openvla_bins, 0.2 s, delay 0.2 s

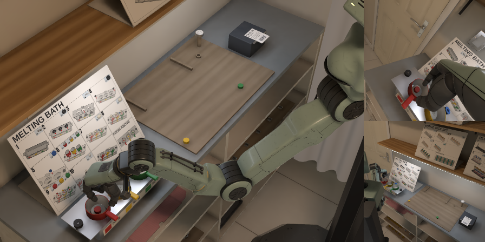R -233 232 1575, -2 69 73, -96 -22 19, 20, tips 19 29 149, 20 83 150, 7 53 89, -14 48 80. Base. Camera 1422, 0 -69 -72

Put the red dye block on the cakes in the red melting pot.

139 136 130 129 126 130 100 128 122 128 128 133 128 128 128 128 128 128 128 128 128 128
